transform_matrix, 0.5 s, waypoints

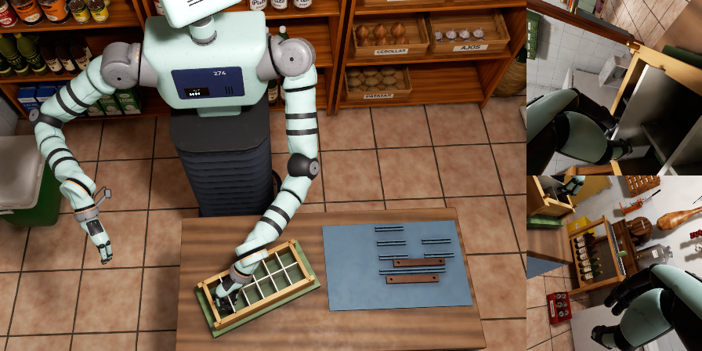R 475 -321 203, 39 -16 -91, 79 56 24, 24, tips 13 21 105, 18 57 105, 3 57 105. L 602 23 92, 38 12 -92, -39 92 -4, 0, tips 13 -32 105, 18 -44 105, 3 -45 105. Base. Camera 910 164 1487, -45 -2 -89, 4 100 -4
right matrix: -0.469 0.793 0.389 0.475 0.814 0.559 -0.158 -0.321 -0.343 0.243 -0.908 0.203; gripper: 0.024; thumb: 0.013 0.021 0.105; index: 0.018 0.057 0.105; middle: 0.003 0.057 0.105
left matrix: -0.839 -0.391 0.380 0.602 -0.373 0.920 0.123 0.023 -0.397 -0.039 -0.917 0.092; gripper: 0.000; thumb: 0.013 -0.032 0.105; index: 0.018 -0.044 0.105; middle: 0.003 -0.045 0.105
base: 0.000 0.000 0.000

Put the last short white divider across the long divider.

right matrix: -0.469 0.793 0.389 0.475 0.814 0.559 -0.159 -0.321 -0.344 0.242 -0.907 0.203; thumb: 0.012 0.020 0.105
left matrix: -0.839 -0.391 0.379 0.601 -0.373 0.920 0.122 0.022 -0.397 -0.039 -0.917 0.070; thumb: 0.015 -0.041 0.101; index: 0.018 -0.038 0.103; middle: 0.004 -0.043 0.103
